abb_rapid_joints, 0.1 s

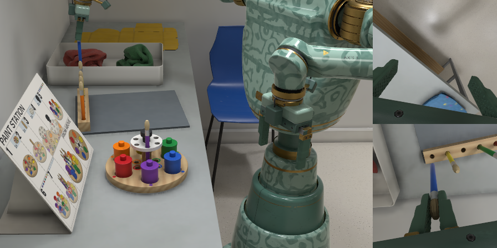R joints 62 72 -43 56 106 -105 32, 454 -672 256, 18 -6 -98, 34 94 0, 12. L joints 97 73 -93 113 125 -108 74, 410 370 272, 1 0 -100, 0 100 0, 110. Torso joints 397. Base. Camera 1136 1109 843, -49 -75 -45, -84 54 1
T_ROB_R: MoveAbsJ [61.8,71.6,-42.7,56.2,106.1,-104.8,32.3], vmax, fine, tool0;
T_ROB_R: g_MoveTo 12.3;
T_ROB_L: MoveAbsJ [97.4,73.0,-92.9,112.7,125.2,-108.2,74.3], vmax, fine, tool0;
T_ROB_L: g_MoveTo 110.0;
Set_torso [397.1];
Set_base [0.0,0.0,0.0];

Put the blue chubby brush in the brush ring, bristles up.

T_ROB_R: MoveAbsJ [70.5,71.0,-42.0,56.0,108.7,-117.3,38.1], vmax, fine, tool0;
T_ROB_R: g_MoveTo 0.1;
T_ROB_L: MoveAbsJ [97.4,73.0,-92.9,112.6,125.2,-108.2,74.2], vmax, fine, tool0;
Set_base [0.1,-0.1,0.0];
